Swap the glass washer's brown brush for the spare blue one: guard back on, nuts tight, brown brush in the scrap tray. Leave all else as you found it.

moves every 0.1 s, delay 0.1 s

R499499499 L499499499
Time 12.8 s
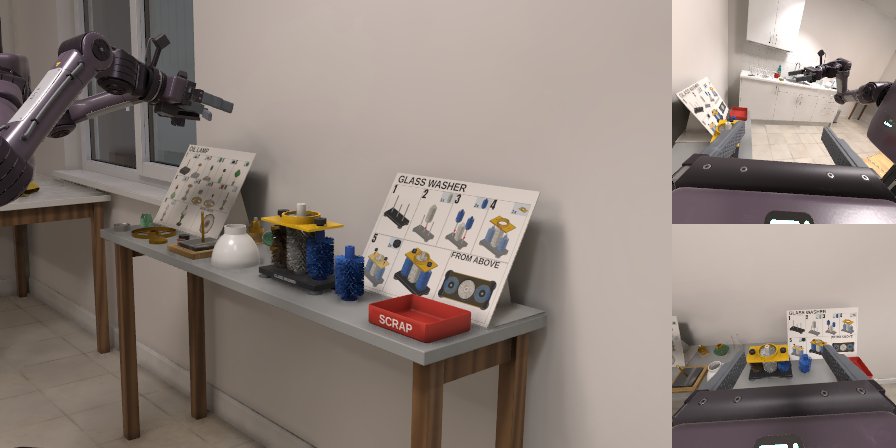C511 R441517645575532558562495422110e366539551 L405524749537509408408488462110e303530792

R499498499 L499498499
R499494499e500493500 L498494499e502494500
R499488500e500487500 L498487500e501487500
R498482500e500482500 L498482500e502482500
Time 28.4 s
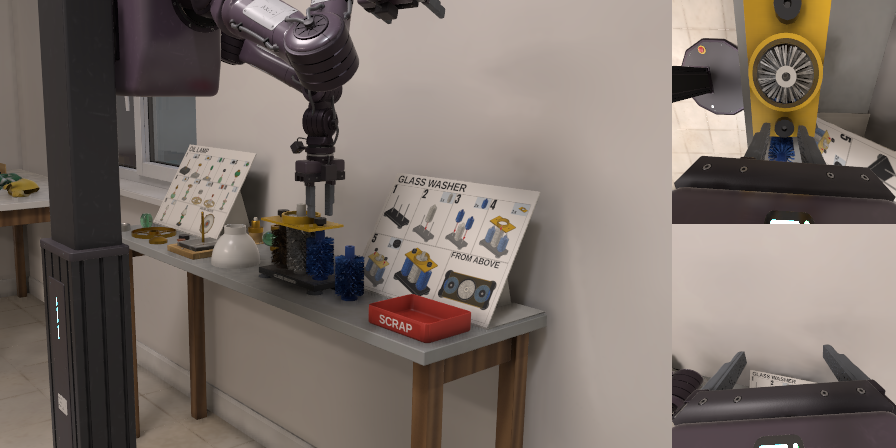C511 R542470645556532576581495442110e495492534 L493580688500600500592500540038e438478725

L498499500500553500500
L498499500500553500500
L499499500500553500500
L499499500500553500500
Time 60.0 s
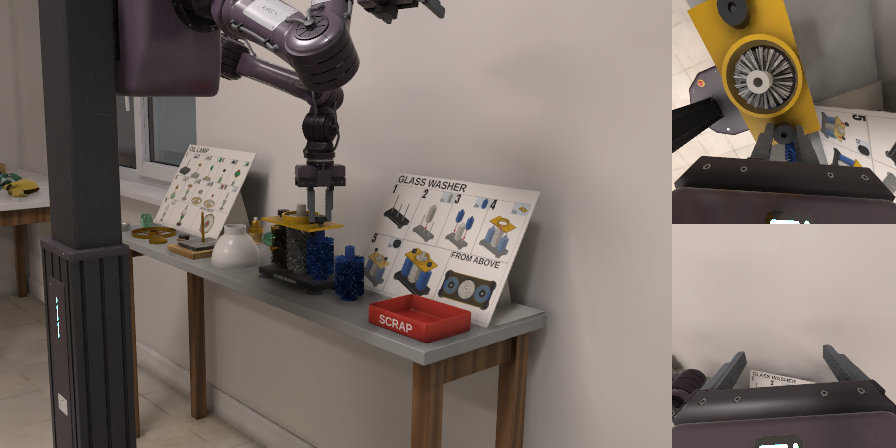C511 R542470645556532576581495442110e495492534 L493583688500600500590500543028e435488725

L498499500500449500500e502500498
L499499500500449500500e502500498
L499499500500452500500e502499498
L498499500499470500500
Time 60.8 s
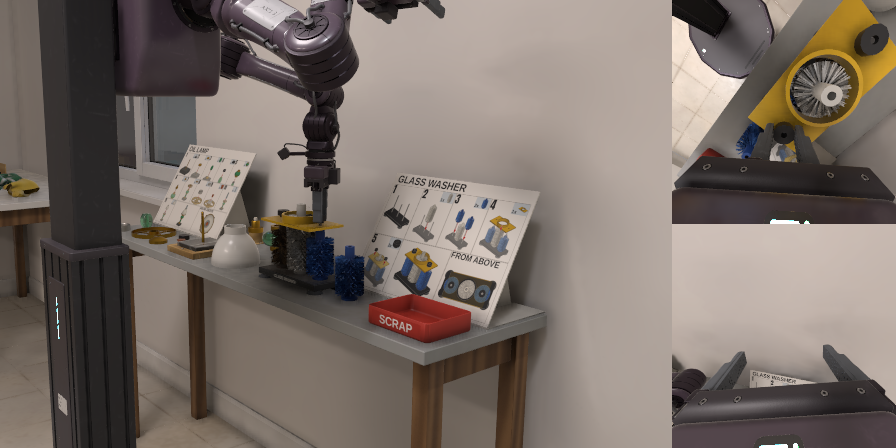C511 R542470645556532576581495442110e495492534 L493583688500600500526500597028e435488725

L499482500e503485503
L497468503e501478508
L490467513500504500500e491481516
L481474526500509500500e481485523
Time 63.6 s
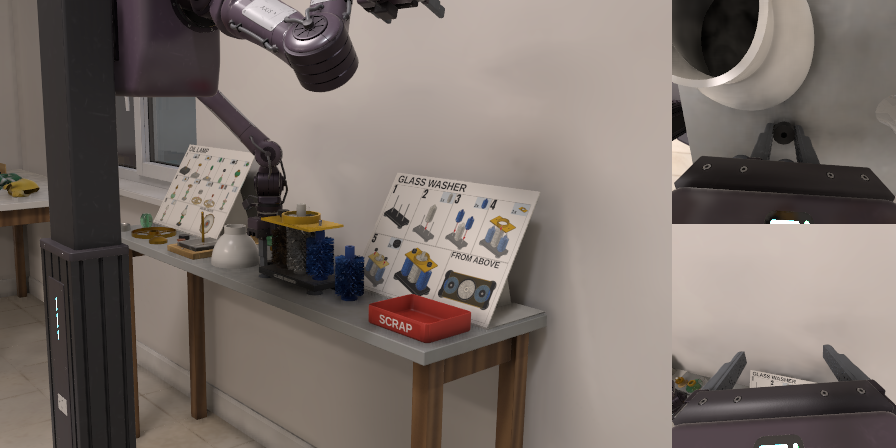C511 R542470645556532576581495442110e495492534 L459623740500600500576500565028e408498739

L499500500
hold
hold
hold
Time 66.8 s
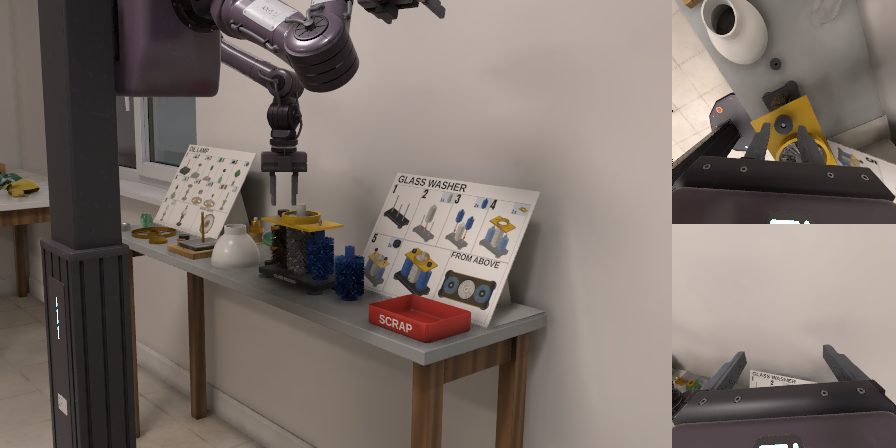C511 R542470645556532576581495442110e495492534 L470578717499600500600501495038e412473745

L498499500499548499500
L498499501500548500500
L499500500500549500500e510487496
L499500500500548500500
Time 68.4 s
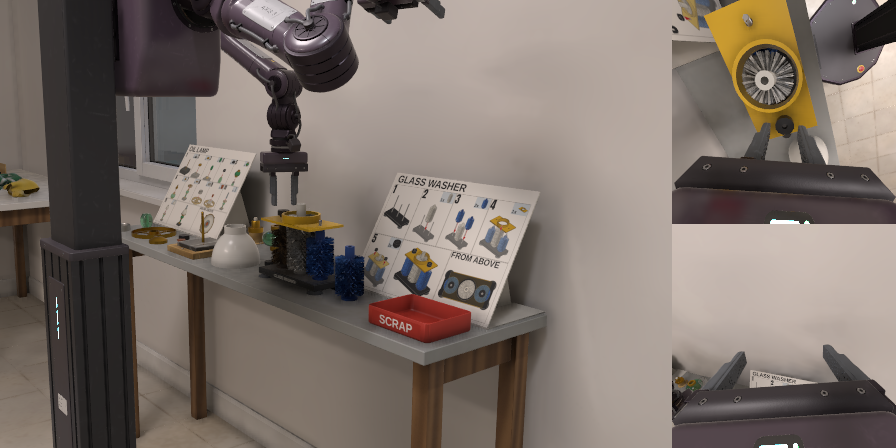C511 R542470645556532576581495442110e495492534 L470579717500600500401500488038e417464743

L499512500500508500500
L498514500
L499512500
hold
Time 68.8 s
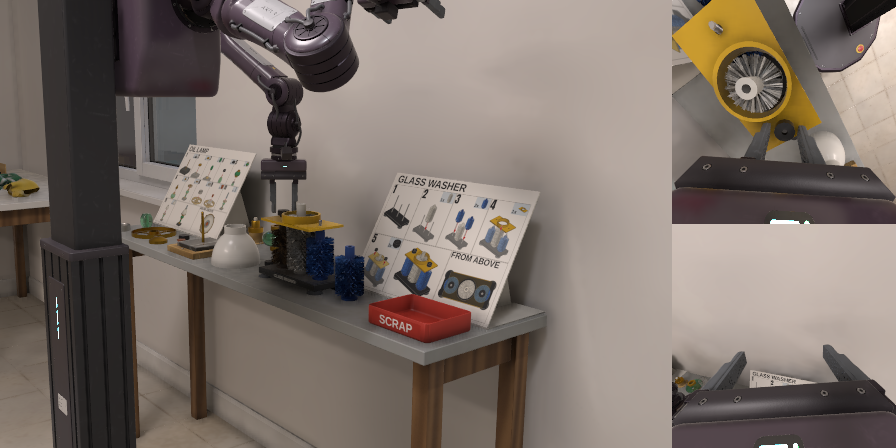C511 R542470645556532576581495442110e495492534 L470584717499600500400499495038e419467742

L498501501
L498499500500500499480
hold
hold
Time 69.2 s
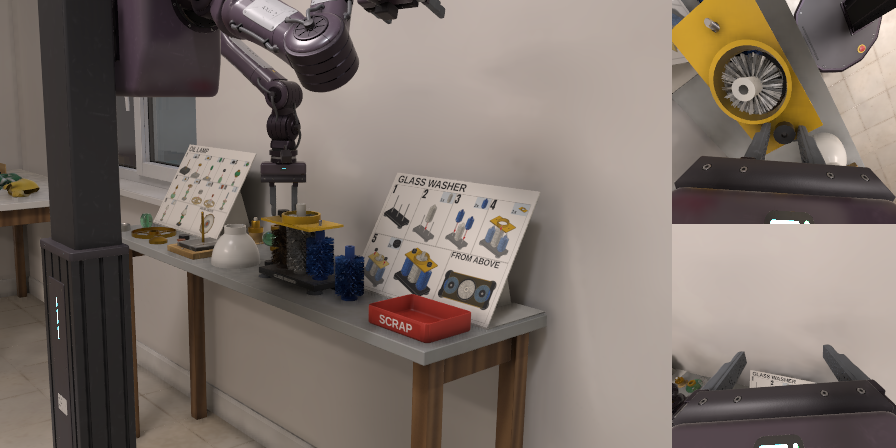C511 R542470645556532576581495442110e495492534 L470585717500600500400500495038e418467742

hold
L499500501
hold
hold
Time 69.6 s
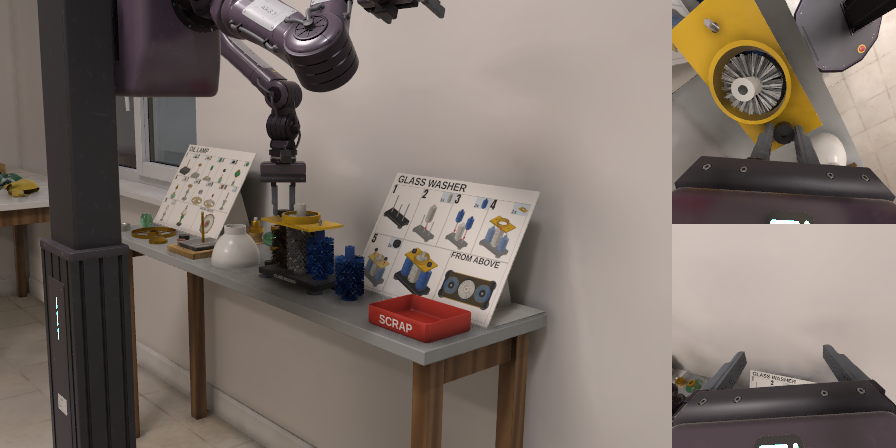C511 R542470645556532576581495442110e495492534 L470585717500600500400500495028e418467742

hold
L499500501500477500500
L499500501500455500500
L499500501500449500500
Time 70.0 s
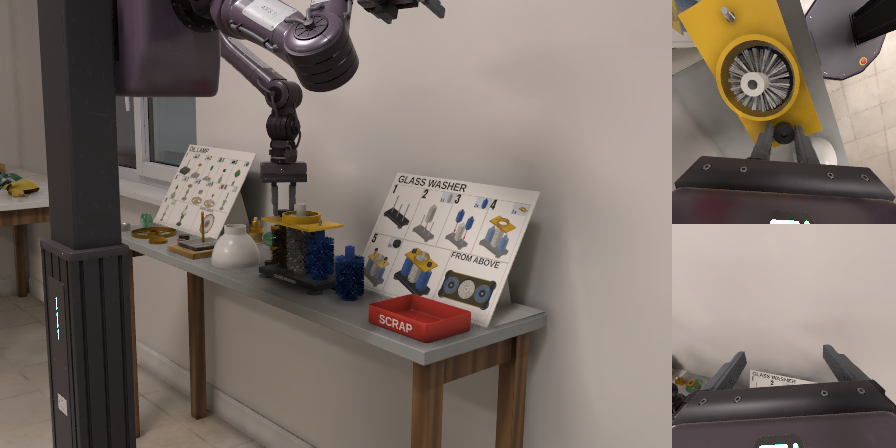C511 R542470645556532576581495442110e495492534 L470585717500600500407500462028e417470743

L499500501500448500500
L499500501500448500500
L499500500500448500500
L499500500500448500500
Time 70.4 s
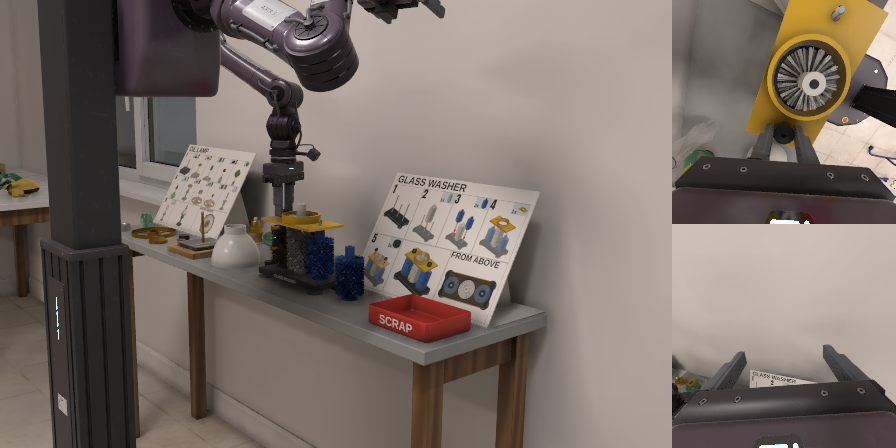C511 R542470645556532576581495442110e495492534 L470585717500600500463500407028e413477744

L499500500500448500500
L499500500500448500500
L499500500500449500500
L499500500500449500500
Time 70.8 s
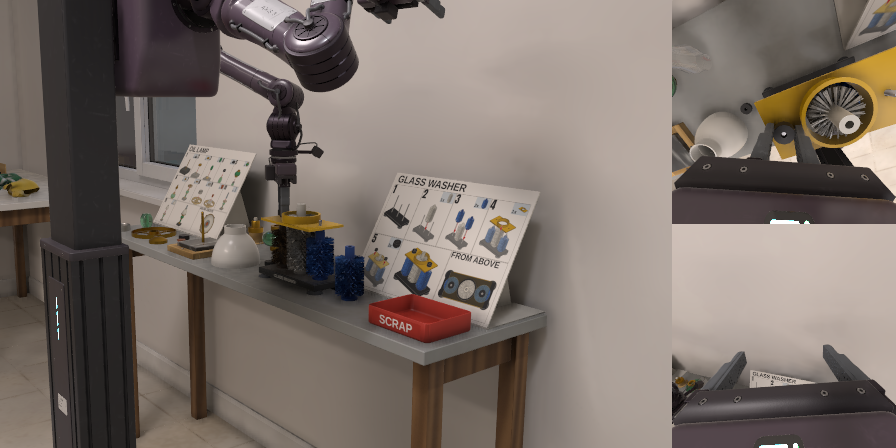C511 R542470645556532576581495442110e495492534 L470584717500600500540500409028e410483744

L499500500500448500500e497509499
L499500500500448500500
L499500500500448500500
L499500500500449500500
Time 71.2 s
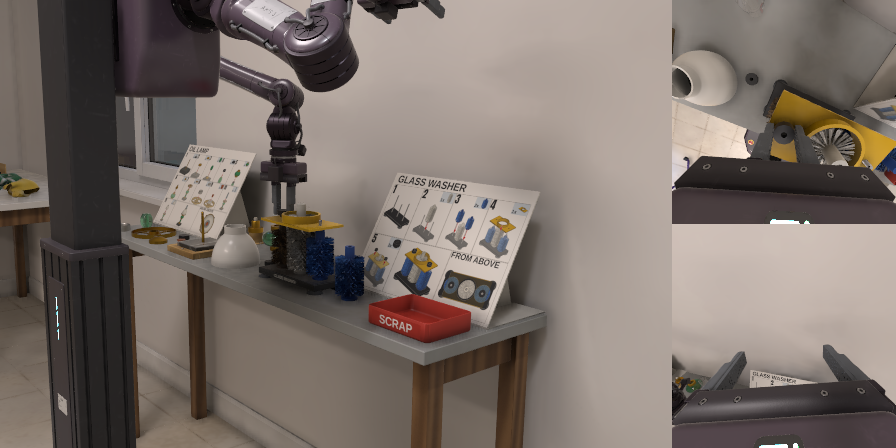C511 R542470645556532576581495442110e496492534 L470584717500600500594500466028e407487744

L499500500500449500500
L499500500500449500500
L499500500500449500500e501503498
L500500500500448500500e504498499
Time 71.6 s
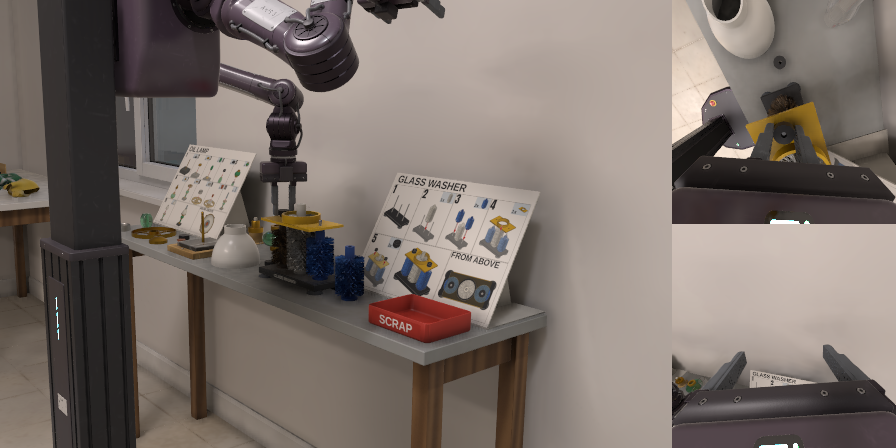C511 R542470645556532576581495442110e495492534 L470584717500600500590500543028e405491743

L500500500500448500500
L500500500500448500500e503500499
L500500500500452500500
L500500500500471500500
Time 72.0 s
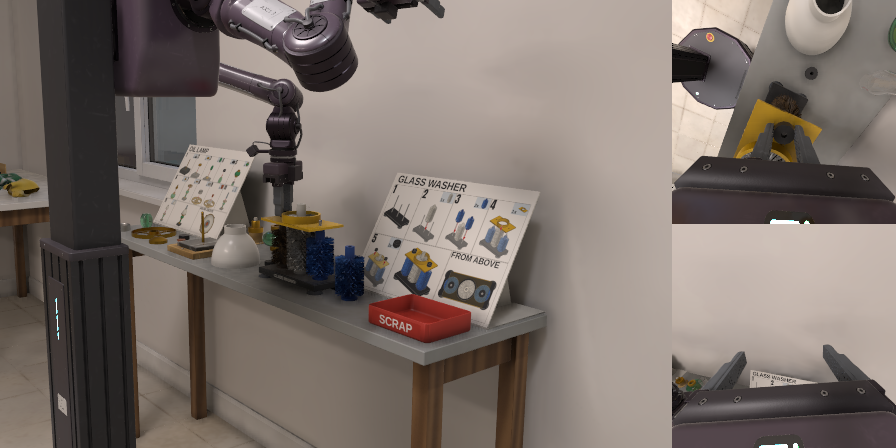C511 R542470645556532576581495442110e495492534 L470584717500600500534500594028e405491743

L500500500500490500500
hold
hold
L499500500500500500500
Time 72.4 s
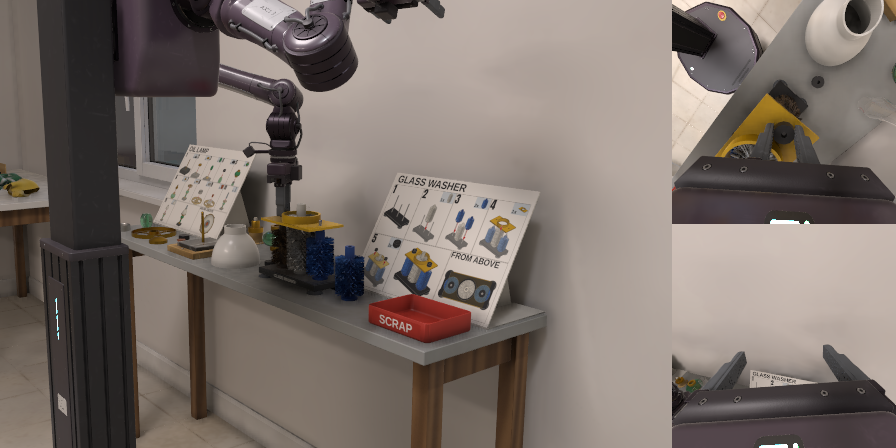C511 R542470645556532576581495442110e495492534 L470584717500600500525500597028e405492743

hold
hold
hold
L499500500500501500510
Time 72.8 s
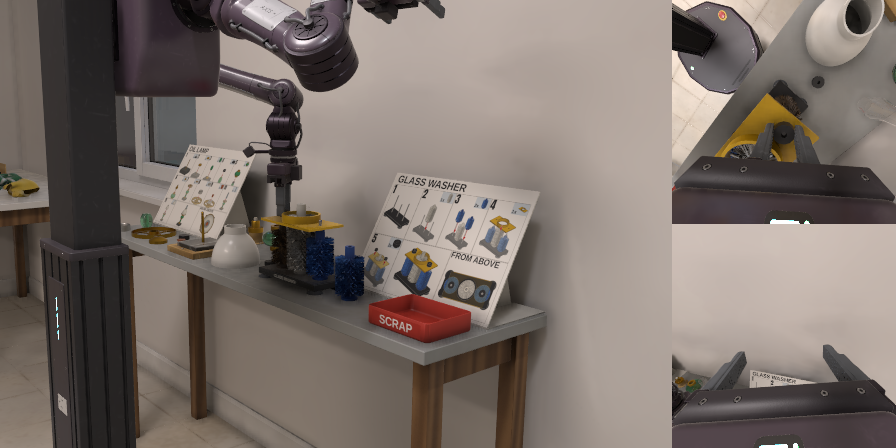C511 R542470645556532576581495442110e495492534 L470584717500600500525500597028e405492743

hold
hold
hold
hold
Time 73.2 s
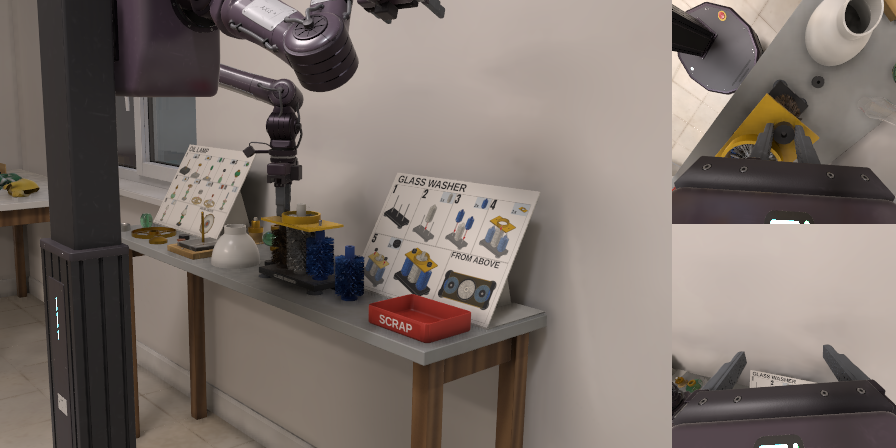C511 R542470645556532576581495442110e495492534 L470584717500600500525500597038e405492743

hold
L498498500
L498492500500506500500e503492502
L499485500500515500500e506483504
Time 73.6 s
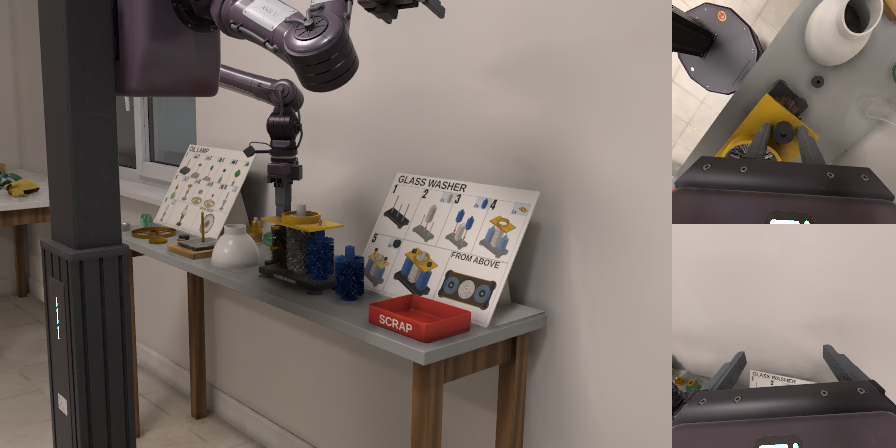C511 R542470645556532576581495442110e495492534 L470583717500600500529500596038e405490744

L499488500500530500500e506482504
L498495500500545500500e505487502
L499499500500551500500e505490501
L499500500500552500500
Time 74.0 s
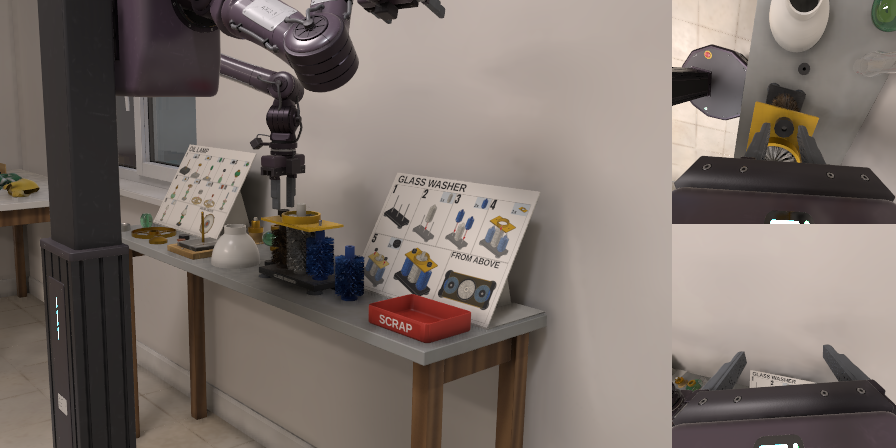C511 R542470645556532576581495442110e495492534 L470580717500600500579500561038e407484745

L499499500500553500500
L499499500500553499500
L498500499500554500500e507487500
L499499500500553500500
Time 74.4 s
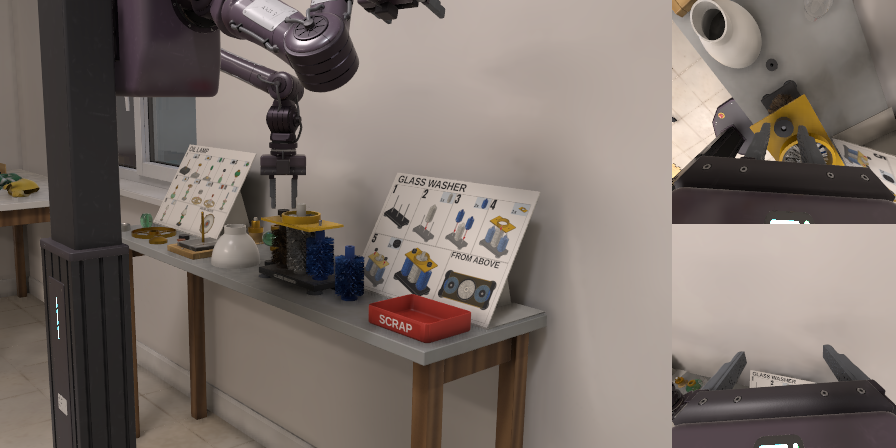C511 R542470645556532576581495442110e495492534 L470580717500600500599500483038e410479745

L499499500500553500500e503493500
L499500500500553500500
L499500500500553500500
L499499501499553500500
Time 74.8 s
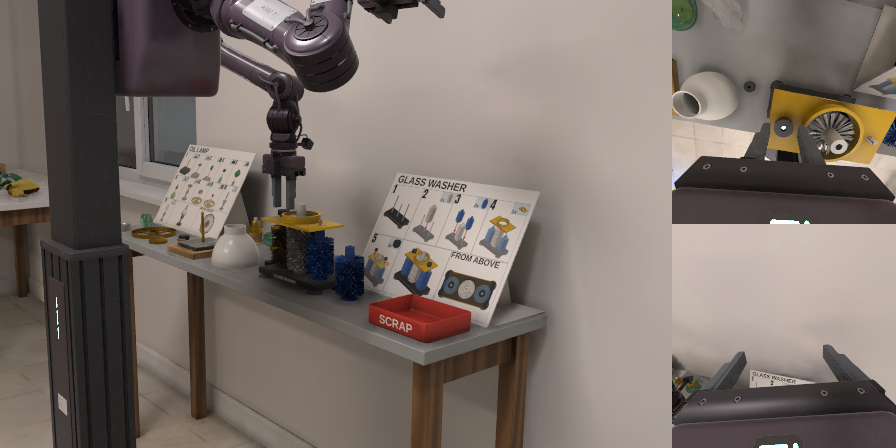C511 R542470645556532576581495442110e495492534 L470580717500600500555501416038e412475745

L498499500499553500500e506486499
L498499500500553499500
L499499500500553499500
L499499500500553500500
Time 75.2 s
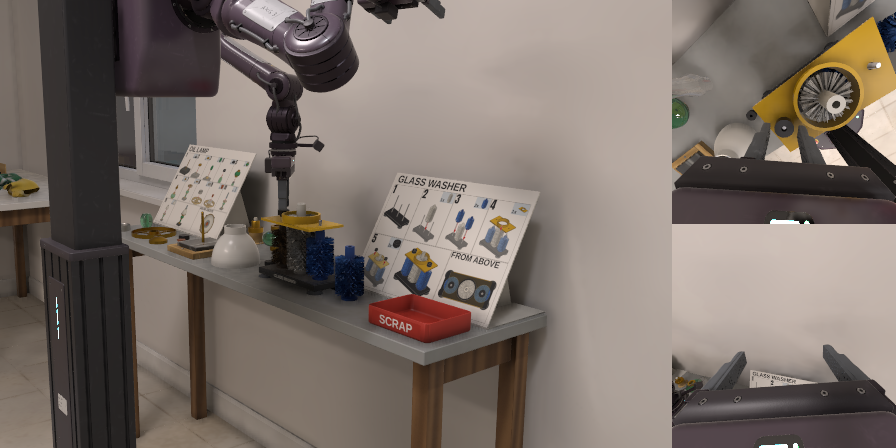C511 R542470645556532576581495442110e495492534 L470580717500600500476500403038e414469744

L499499500500553500500
Re501499500 L499500500500553500500e506493497
Re501500500 L499500500500553500500e503498499
L498500501500552500500
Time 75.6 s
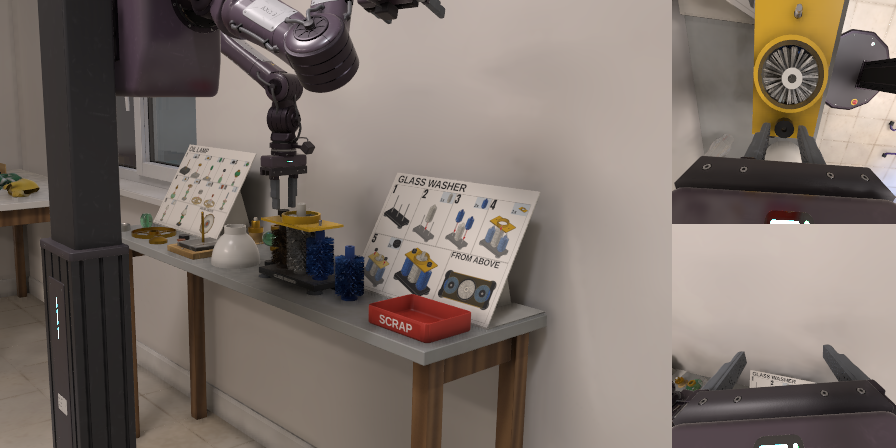C511 R542470645556532576581495442110e495493534 L470580717500600500412500452038e417466743

L498506501500541500500
L499513500500526500500
L499511500500513500500
L499504500
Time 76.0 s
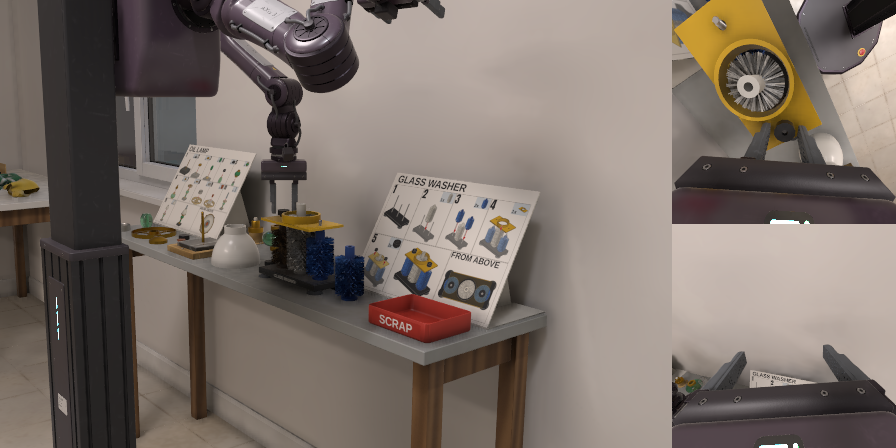C511 R542470645556532576581495442110e496492534 L470584717500600500400500494038e419466742

hold
L498500500500500500480
hold
hold
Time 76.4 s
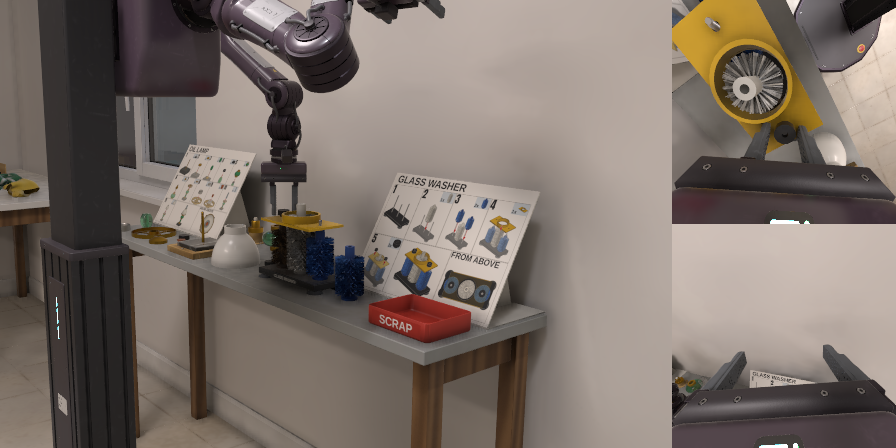C511 R542470645556532576581495442110e496492534 L470585717499600500400499495038e420466742

hold
L499499500
hold
L500499500500498499500
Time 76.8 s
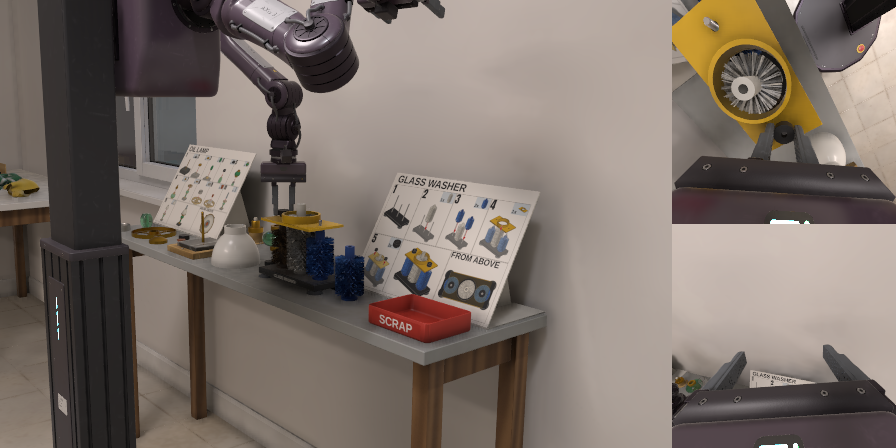C511 R542470645556532576581495442110e496492534 L470585717499600500400499495027e420466742

L499499500500482499500
L499499500500461499500
L499499500500451499500
L499499500500449499500
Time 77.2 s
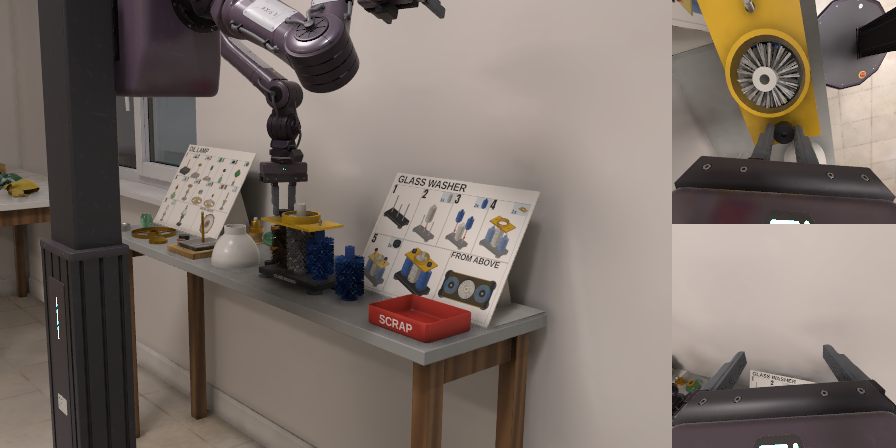C511 R542470645556532576581495442110e495493534 L470585717499600500415499448027e417470743

L500499500500448499500
L500499500500448499500
L500499500501449499500
L499499500501449500500
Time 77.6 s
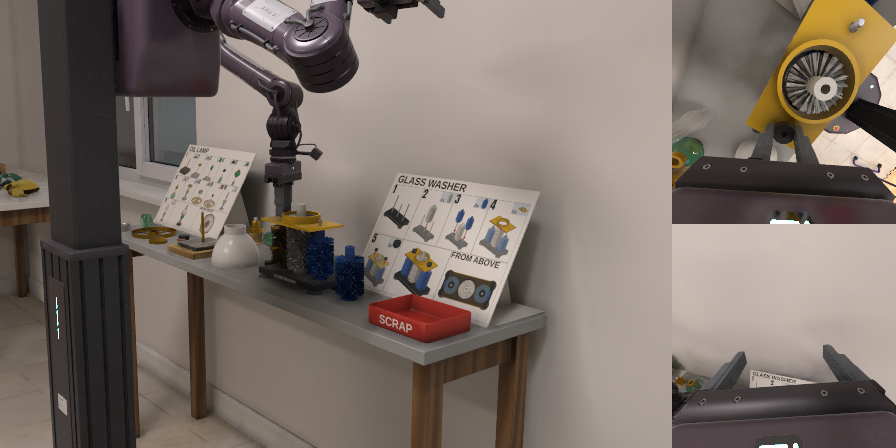C511 R542470645556532576581495442110e495493534 L470584717500600499478499402027e413477744

L499499500501448500500
L499499500501448500500e497510499
L499499500501449500500
L499499500501449500500
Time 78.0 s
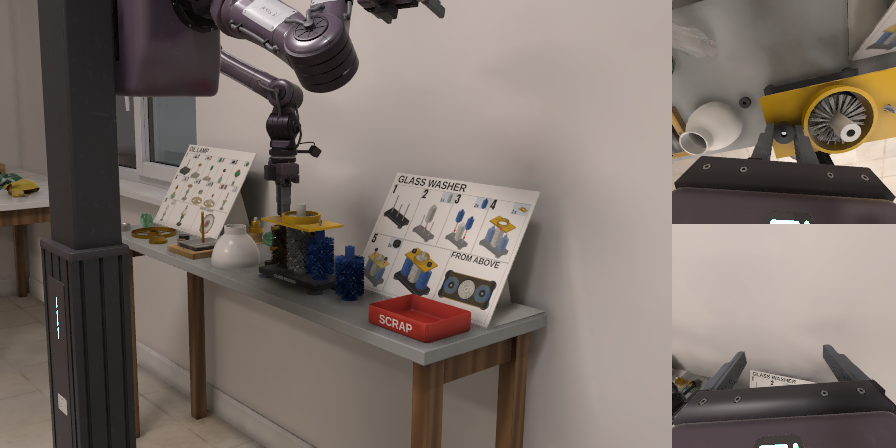C511 R542470645556532576581495442110e495493534 L470584717500600500554500416027e409482745

L499499500500448500500
L499499500500448500500
L499499500500448500500
L499499500500449500500e499508498
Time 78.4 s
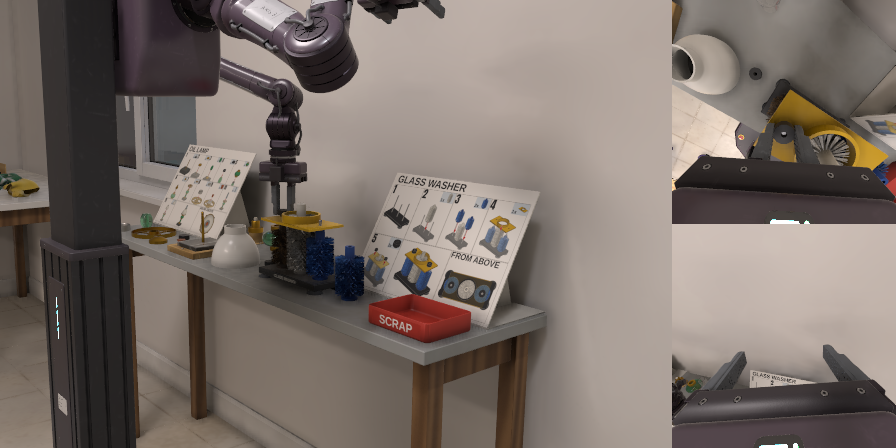C511 R542470645556532576581495442110e495493534 L470584717500600500598499481027e407487744

L499499500500449501500
L499499500500448501500
L499499500500448500500e500506498
L498499500500449500500e502499500
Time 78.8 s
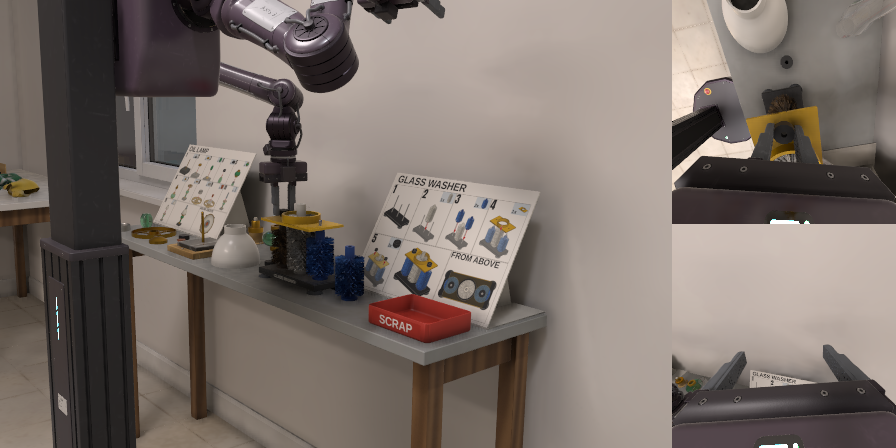C511 R542470645556532576581495442110e496492534 L470584717500600500582500557027e406491743

L498499500500449500500
L498499500500450500500e501499500
L498499500500466500500
L498499500500487500500
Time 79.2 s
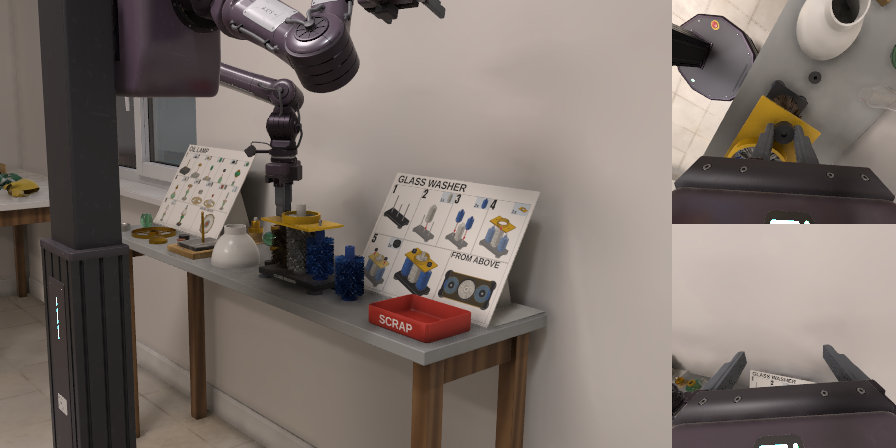C511 R542470645556532576581495442110e496493534 L470584717500600500528500596027e406490743

hold
hold
hold
L498499500500500500511
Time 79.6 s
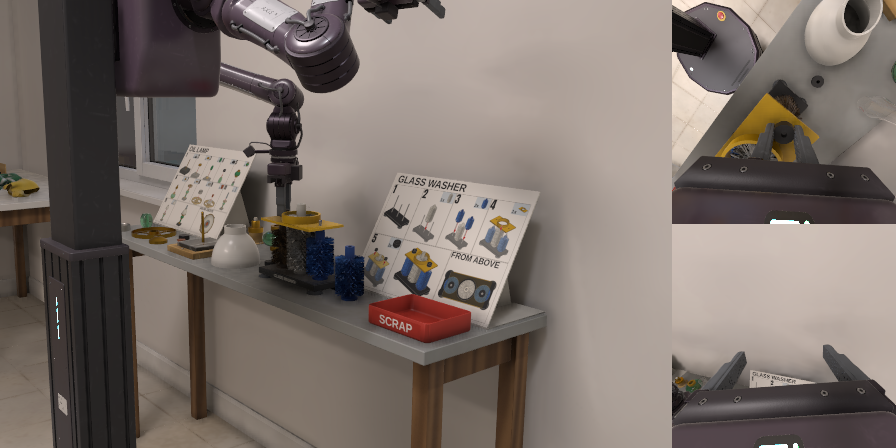C511 R542470645556532576581495442110e496493534 L470584717500600500526500597027e406491743

hold
hold
hold
hold
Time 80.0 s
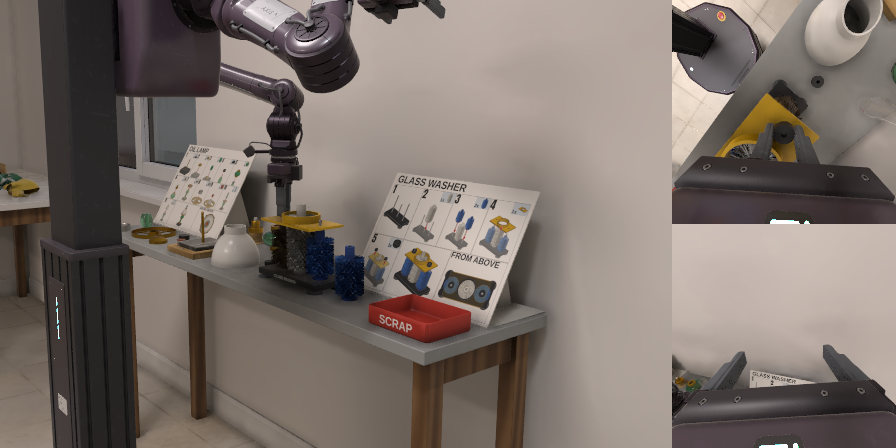C511 R542470645556532576581495442110e496493534 L470584717500600500526500597038e406491743

hold
L499499500500501500500
L499493500500507500500
L499486500500514500500e503485504
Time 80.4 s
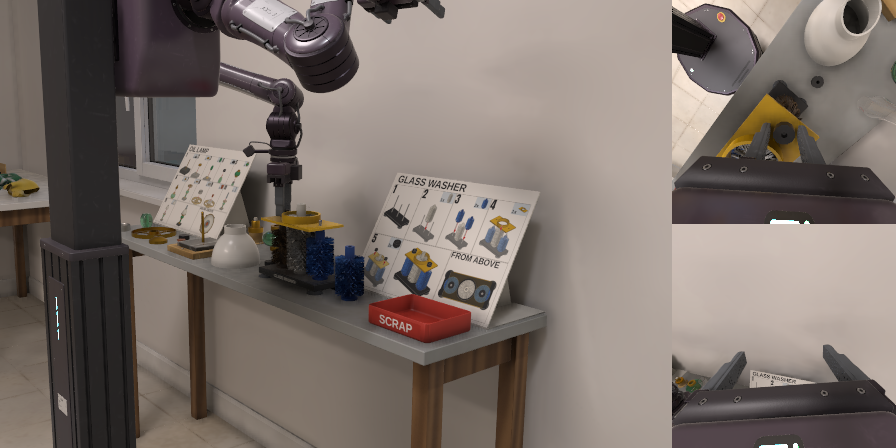C511 R542470645556532576581495442110e496493534 L470583717500600500530500595038e406490744

L499488500500529500500e506477505
L499495500500545500500e509481502
L499499500500551500500e506487501
L499499500499553500500
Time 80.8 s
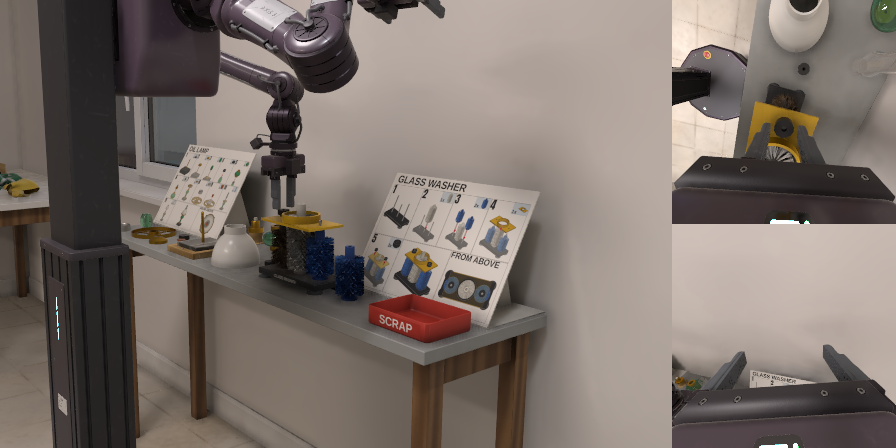C511 R542470645556532576581495442110e495493534 L470580717500600500579500561038e408482745

L499499500499553500500
L498500500500553500500
L498500500500553500500
L499499500500553499500
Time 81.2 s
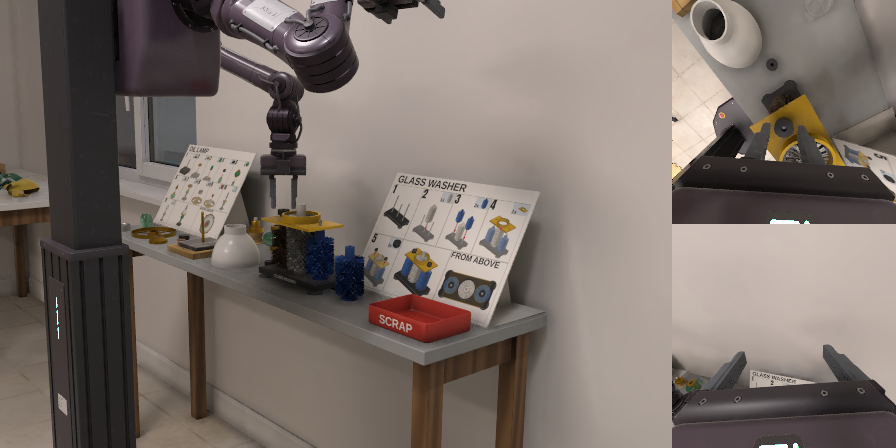C511 R542470645556532576581495442110e495493534 L470580717499600500599501484038e410478745

L499499500500553499500
L498499500500553500500
L499499500500553500500
L499500500500553500500
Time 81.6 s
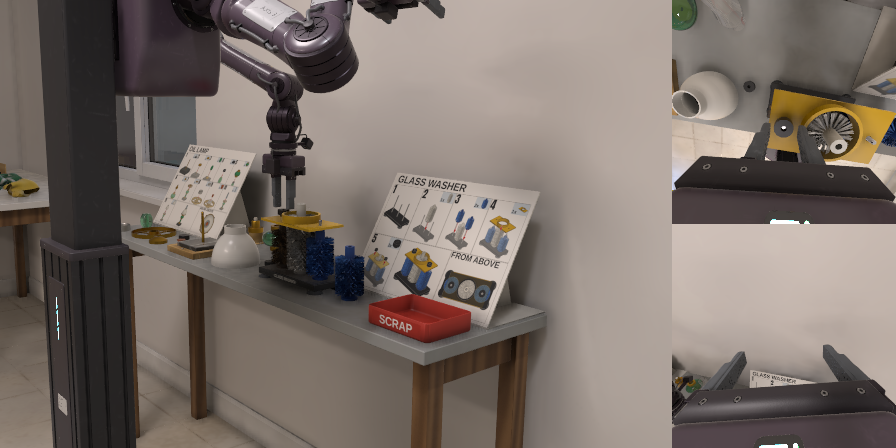C511 R542470645556532576581495442110e495493534 L470580717500600500555500416038e413473745

L499500500500553500500e509485497
L499499500500553500500
L499499501500553500500
L498499500500553500500
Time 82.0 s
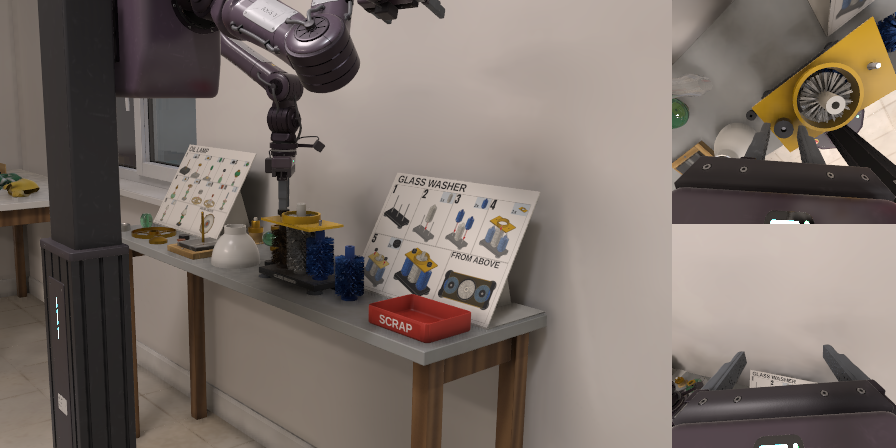C511 R542470645556532576581495442110e496492534 L470580717499600500476500403038e416467743

Re500498500 L498499500500553500500e500499500
Re500499500 L499499500499553500500e498505501
Re500498500 L499500501499553500500e500502500
L499500501500552500500
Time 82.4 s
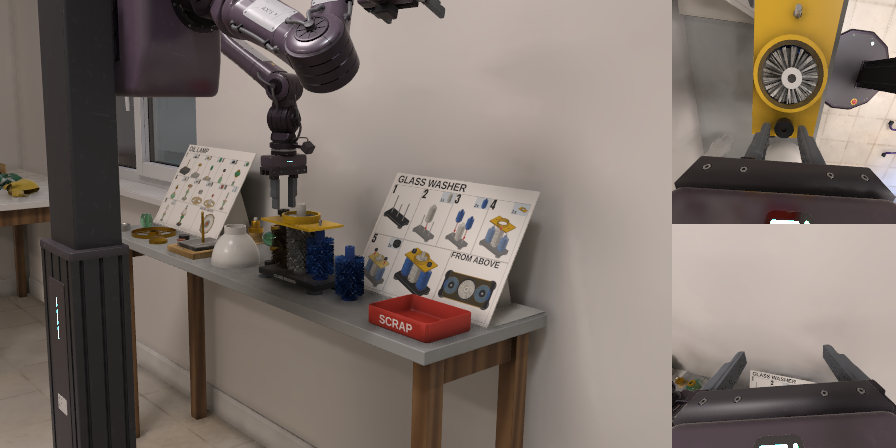C511 R542470645556532576581495442110e496492534 L470580717500600500412500452038e416466743

L498506500500541500500
L499513499500526499500
L499511500500513499500
L498504501500504500500
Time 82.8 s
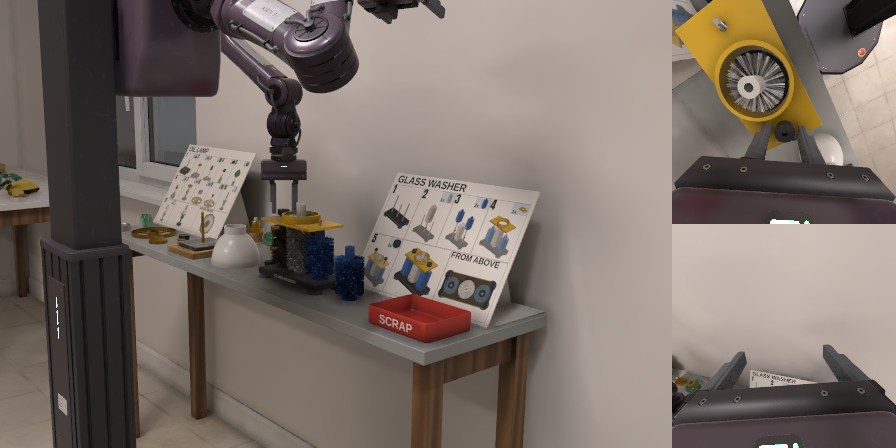C511 R542470645556532576581495442110e495493534 L470584717500600500400500495038e419466742

hold
L498499500500500500480
hold
hold
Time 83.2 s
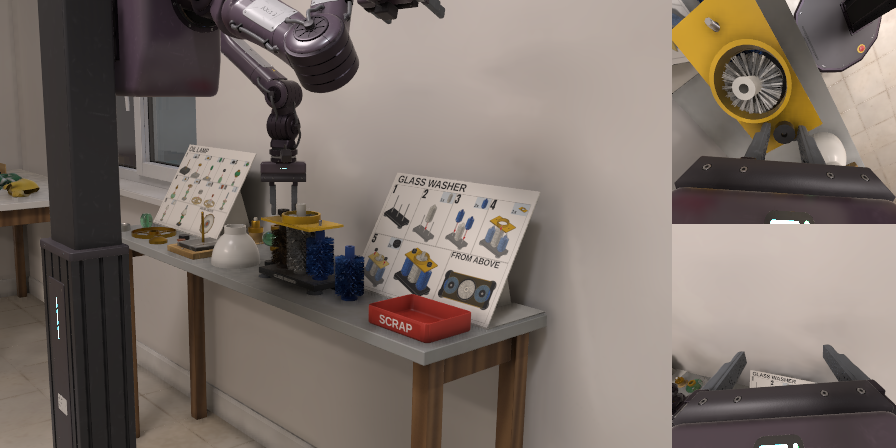C511 R542470645556532576581495442110e495493534 L470584717500600500400500495038e419466742

hold
hold
hold
L500499500500498500500
